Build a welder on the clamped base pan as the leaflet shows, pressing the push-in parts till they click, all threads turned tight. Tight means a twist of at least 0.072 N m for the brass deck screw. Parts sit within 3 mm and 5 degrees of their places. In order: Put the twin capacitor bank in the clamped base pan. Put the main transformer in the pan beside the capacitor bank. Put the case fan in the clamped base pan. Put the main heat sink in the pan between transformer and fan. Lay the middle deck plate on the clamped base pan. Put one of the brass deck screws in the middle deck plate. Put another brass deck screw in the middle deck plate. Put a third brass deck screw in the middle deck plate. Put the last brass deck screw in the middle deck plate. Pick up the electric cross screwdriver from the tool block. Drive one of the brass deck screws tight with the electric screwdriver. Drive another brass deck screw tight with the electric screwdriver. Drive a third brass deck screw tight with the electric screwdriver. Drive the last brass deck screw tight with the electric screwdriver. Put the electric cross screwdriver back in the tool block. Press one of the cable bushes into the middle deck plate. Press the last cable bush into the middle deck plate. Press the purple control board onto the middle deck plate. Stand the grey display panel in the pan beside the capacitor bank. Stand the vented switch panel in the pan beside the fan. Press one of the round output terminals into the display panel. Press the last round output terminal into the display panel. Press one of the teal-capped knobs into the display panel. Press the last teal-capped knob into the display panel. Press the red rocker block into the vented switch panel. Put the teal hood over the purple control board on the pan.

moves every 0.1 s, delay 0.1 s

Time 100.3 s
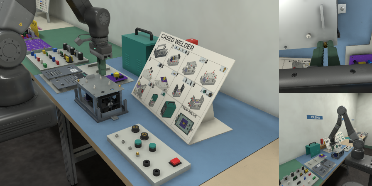C526 R459609515501600500443500582008e421467498

R500503499
R500505499
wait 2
R500503499
R500501499
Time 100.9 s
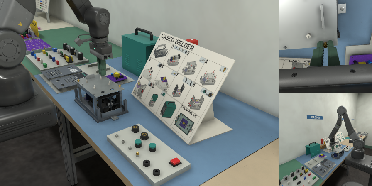C526 R459609515501600501443500582008e422468498

hold
R501501500
R500501500
R499501501
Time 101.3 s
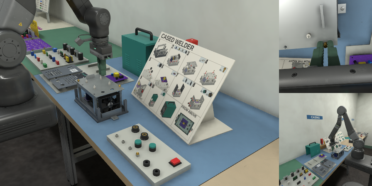C526 R459609515501600500443500582008e422468498

R498501500
hold
R499501498
hold
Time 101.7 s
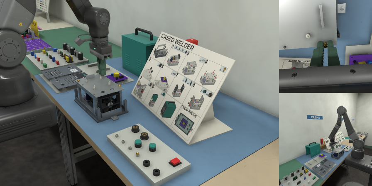C526 R459609515501600500443500582008e422467498

R500501498
hold
R500503499
R499505499
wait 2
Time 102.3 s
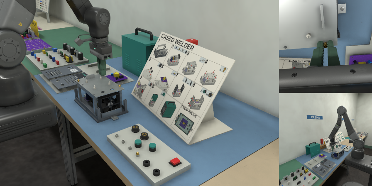C526 R459609515501600501443500582008e422467498

hold
R500503499
R500501498
R501501499
R501501500
R500501501
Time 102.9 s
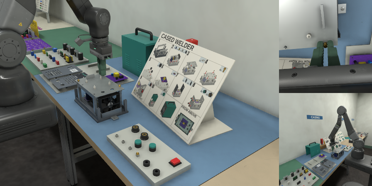C526 R459609515501600500443500582008e422468498

R499501501
R498501501
R497501499
R498501498
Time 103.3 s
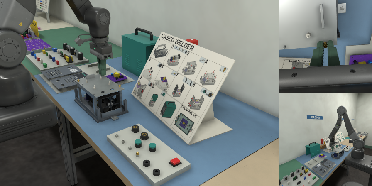C526 R459609515501600500443500582008e422468498

R499501497
R500501497
R501501498
R500503499
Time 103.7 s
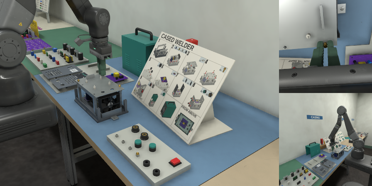C526 R459609515501600501443500582008e422467498

R499505500
hold
hold
hold
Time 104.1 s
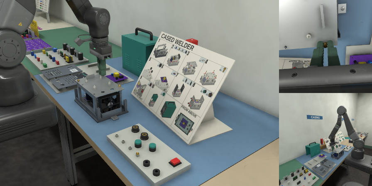C526 R459609515501600500443500582008e422467498

R499503500
R499502500
R499498500
R499495500
R500494499
R500495499
hold
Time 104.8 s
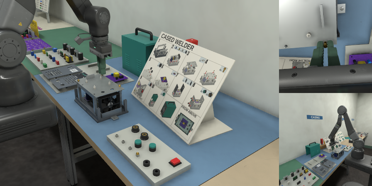C526 R459608515501600500443500582008e421467497

hold
hold
R499501500
R499503500
R500505499501500499500
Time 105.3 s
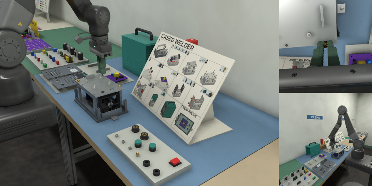C526 R459608515501600500443500582008e420467497

R500507499
R499506499
R499505499
hold
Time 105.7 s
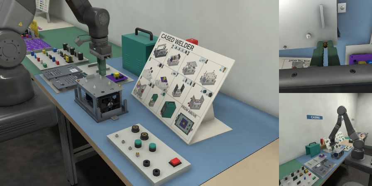C526 R459609515502600501443500582008e422467498

hold
R499503499
R500501499
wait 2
R499501500
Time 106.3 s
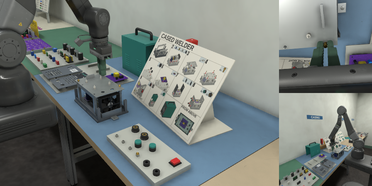C526 R459610515502600501443500582008e422467498

hold
R498501500
hold
R498501499
R499501498
hold
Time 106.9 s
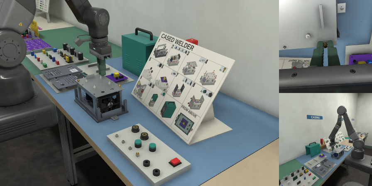C526 R459609515502600501443500582008e421467498

R500501498
R500503498
R500505499
hold
hold
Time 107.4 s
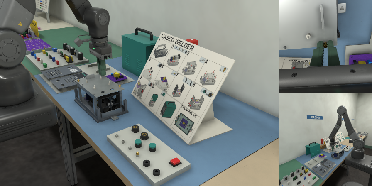C526 R459609515502600501443500582008e422467498

hold
R499502499
R499499499
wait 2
R500501499
R500502499
R499503499
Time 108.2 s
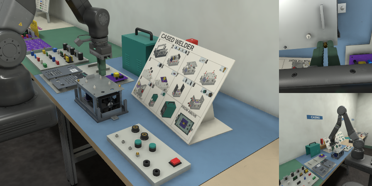C526 R459610515502600501443500582008e421467498

R499505499
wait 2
R500503499
R500501499
hold
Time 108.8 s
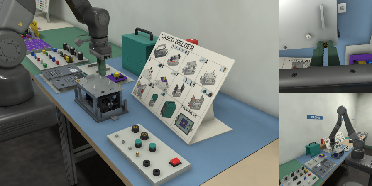C526 R459610515502600501443500582008e421467498

R500501500
hold
R499501501
hold
R498501499
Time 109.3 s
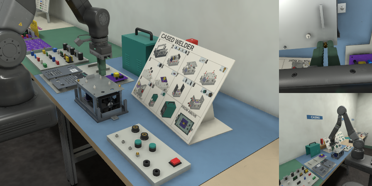C526 R459610515502600501443500582008e421467498

hold
R499501498
R500501498
hold
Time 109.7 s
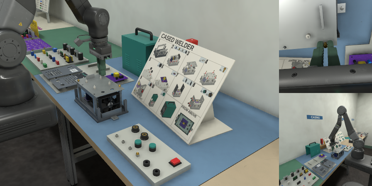C526 R459610515502600502443500582008e421467498

R500503498
R499505499
hold
hold
hold
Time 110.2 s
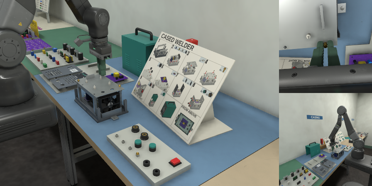C526 R459610515502600501443500582008e421467498

R500503498
R500501498
R501501499
R501501500
R500501501
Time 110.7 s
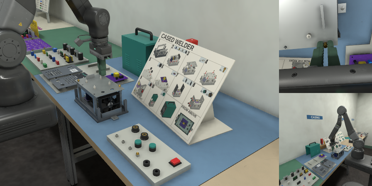C526 R459610515502600501443500582008e422467498

R498501501
hold
R497501499
R498501498
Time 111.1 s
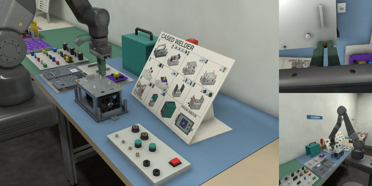C526 R459610515502600501443500582008e421467498

R499501497
R500501497
R501501497
R500503499
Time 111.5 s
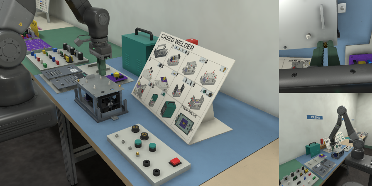C526 R459610515502600502443500582008e421467498

R499505500
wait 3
R499504500
R499502500
R499499500
R499495500
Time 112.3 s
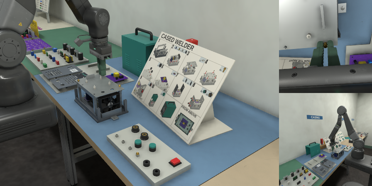C526 R459610515502600501443500582008e421467498

R499494500
R499495499
R500497499
hold
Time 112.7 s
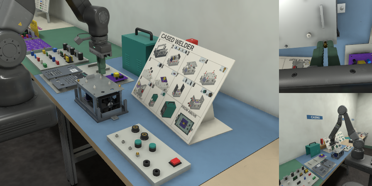C526 R459608515502600501443500582008e420466496

hold
hold
R499501500500500499500
R499503500
R500506500500500499500
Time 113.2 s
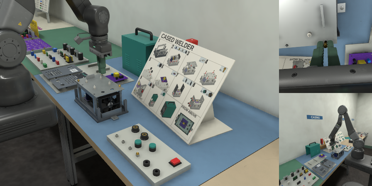C526 R459608515502600501443500582008e420466496

R500507499
R500505499
R499505500
hold
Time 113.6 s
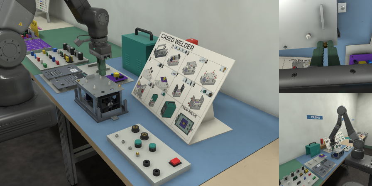C526 R459610515503600501443501582008e421467498

hold
R500503499
R500501499
hold
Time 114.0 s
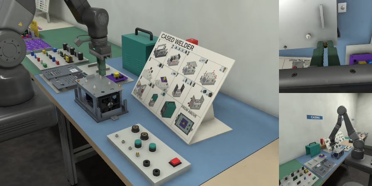C526 R459610515503600501443501582008e421467498

R500501500
hold
R499501500
hold
R498501500
R498501499
R499501498
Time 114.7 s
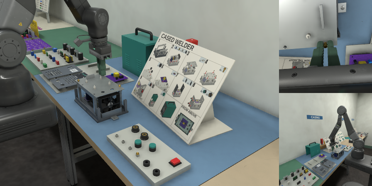C526 R459610515503600501443501582008e421467498

R500501498
hold
R500503499
R500505499
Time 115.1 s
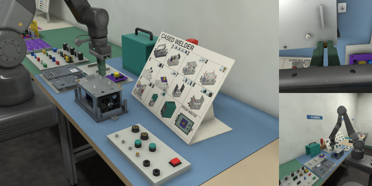C526 R459610515503600501443501582008e421467498

hold
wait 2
R499502499
R500499499
hold
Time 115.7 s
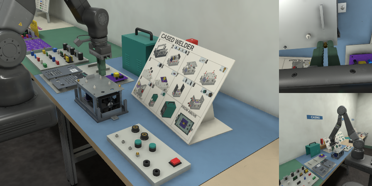C526 R459610515503600501443501582008e421467498

hold
R499501500
R499502500
R499503500
R499505500
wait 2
R500503499
R500501499
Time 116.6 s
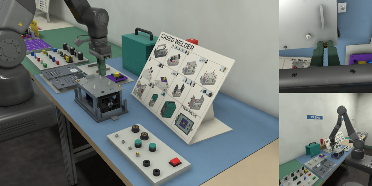C526 R459610515503600501443501582008e421467498

hold
R500501500
hold
R499501501
hold
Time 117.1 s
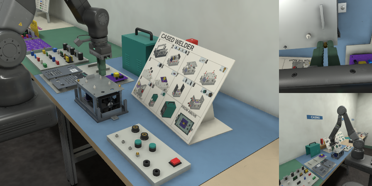C526 R459610515503600501443501582008e421467498

R498501499
hold
R499501498
R500501498500500500500
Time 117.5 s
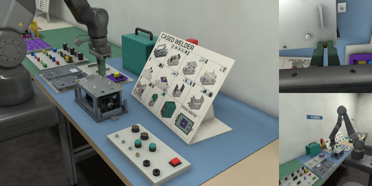C526 R459610515503600501443501582008e421467498

R501501498
R500503499
R499505499
R499505500
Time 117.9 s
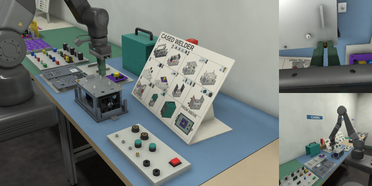C526 R459610515504600501443501582008e421467498

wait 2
R500503499
R500501498
R501501499
R501501500
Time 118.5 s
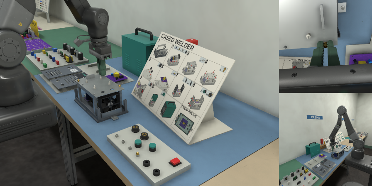C526 R459610515503600501443501582008e421467498

R500501501
R498501501
hold
R497500499
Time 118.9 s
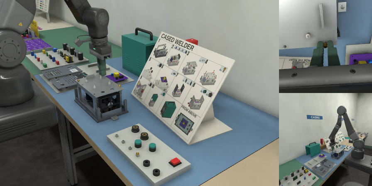C526 R459610515504600501443501582008e421467498

R497500498
R498500497
R499500497
hold
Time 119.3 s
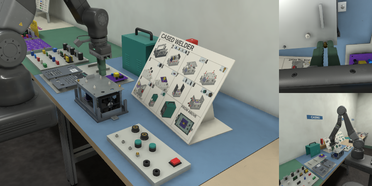C526 R459610515504600502443501582008e421467498

R499502498
R498503499
R498503499
hold
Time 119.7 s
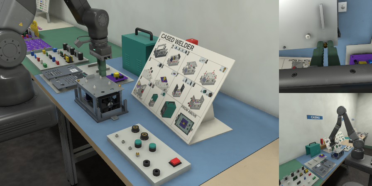C526 R459610515504600502443501582008e422468499

hold
R499500499500500500500
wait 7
R499500499500500500510
hold
hold
hold
hold
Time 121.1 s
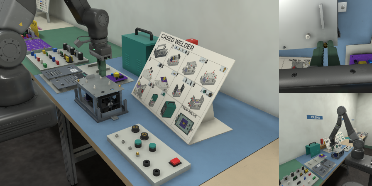C526 R459610515504600502443501582009e422468498

R500500500
R500499500
R499495500
R499490498
R500484492
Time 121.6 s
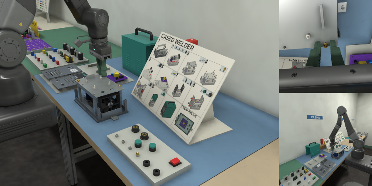C526 R459610515504600501443501582018e421467498

R504481484500500500503
R509485472
R514492461
R517497453499500500500
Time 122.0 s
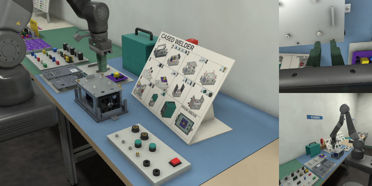C526 R461603508504600502443501582018e418463490

R518499449
R518499449499500500500
R519500449
R519500449499500500500
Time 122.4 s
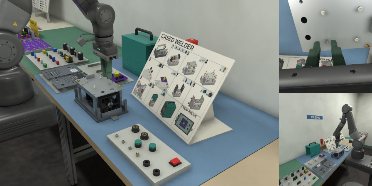C526 R468602487503600501443501582021e422462480

R519500449
R518502449498500501500
R518505449
R519509450
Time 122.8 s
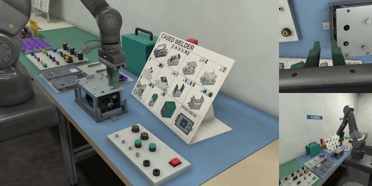C526 R476602465502600500443501582021e429463470

R518512451
R518514451
R518514451499500500500
R518514451
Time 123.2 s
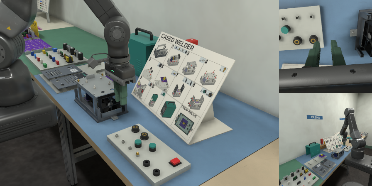C526 R484607444501600500443501582021e440468460

R518514452500500501500
R517515452
R517515453
R514517460
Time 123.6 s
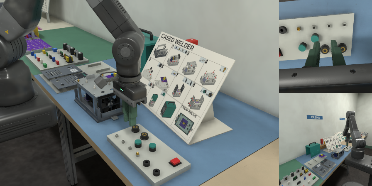C526 R491614423500600501443500582021e450476447

R511518469
R506516482
R502512492
R500506498
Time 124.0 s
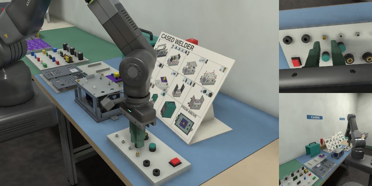C526 R496621409500600500443500582021e458483438

hold
hold
hold
hold
hold
